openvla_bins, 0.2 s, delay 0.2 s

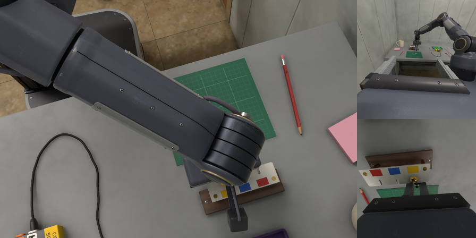R 68 93 635, 3 25 97, -96 28 -4, 13. L -76 -615 651, 21 94 -28, -98 22 -2, 110. Camera 652, -6 -34 -94

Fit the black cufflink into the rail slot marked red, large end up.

134 121 120 90 125 124 23 128 128 128 128 128 128 255
